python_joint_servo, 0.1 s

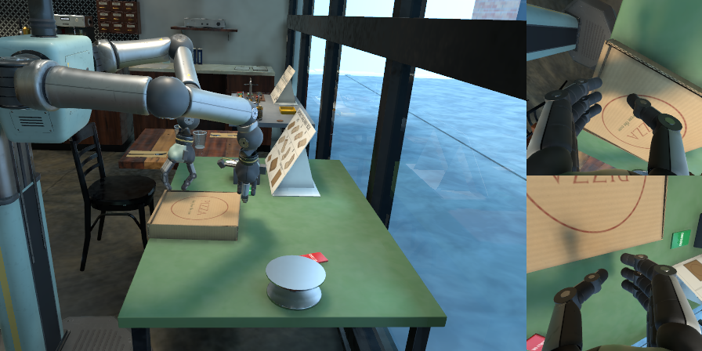R joints 89 12 -107 66 -57 17 66, 622 18 904, -2 34 -94, 12 93 34, 18, tips 0 -18 145, 23 18 147, 0 18 147, -23 18 147. L joints 101 34 -123 120 -54 7 10, 384 115 894, -18 -17 -97, 93 29 -23, 37, tips 0 28 145, 23 -26 147, 0 -26 147, -23 -26 146. Torso joints 773. Base. Camera 564 -1242 1459, 8 93 -36, 100 -7 4
right.servo_j([1.553, 0.204, -1.861, 1.155, -1.003, 0.300, 1.147])
right.gripper.move(0.018)
right.move_thumb(0.000, -0.018, 0.145)
right.move_index(0.023, 0.018, 0.147)
right.move_middle(0.000, 0.018, 0.147)
right.move_ring(-0.023, 0.018, 0.147)
left.servo_j([1.768, 0.599, -2.144, 2.093, -0.943, 0.124, 0.173])
left.gripper.move(0.037)
left.move_thumb(0.000, 0.028, 0.145)
left.move_index(0.023, -0.026, 0.147)
left.move_middle(0.000, -0.026, 0.147)
left.move_ring(-0.023, -0.026, 0.146)
torso.move(0.773)
base.move(0.000, 0.000, 0.000)

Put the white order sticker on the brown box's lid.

right.servo_j([1.541, 0.251, -1.803, 1.237, -1.008, 0.290, 1.223])
right.gripper.move(0.020)
right.move_thumb(0.000, -0.020, 0.145)
right.move_index(0.023, 0.019, 0.147)
right.move_middle(0.000, 0.019, 0.147)
left.servo_j([1.774, 0.841, -2.159, 2.056, -0.905, 0.196, 0.178])
left.gripper.move(0.032)
left.move_thumb(0.000, 0.025, 0.144)
left.move_index(0.023, -0.024, 0.147)
left.move_middle(0.000, -0.023, 0.146)
left.move_ring(-0.023, -0.024, 0.146)
torso.move(0.775)
